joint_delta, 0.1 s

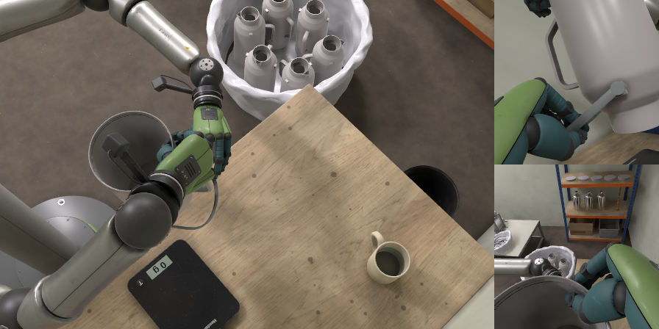R joints 95 12 -41 57 97 -90 23, 591 20 1368, -42 49 -77, 75 66 0, 0, tips 16 41 123, 21 52 126, 5 52 125, -12 48 121, -28 49 110. L joints 70 44 -74 81 -9 42 98, 608 58 1131, 5 -84 -54, -29 51 -81, 0, tips 15 -41 123, 21 -47 124, 7 -46 122, -13 -62 122, -28 -49 110. Camera 769 -329 2232, -6 35 -93, 99 15 -1

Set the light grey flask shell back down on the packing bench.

R501496499492505492495501t507542473i497471483m499490494r501494497 L537499488501457507485500t507457472i497523487m498506496r501509497l500500500
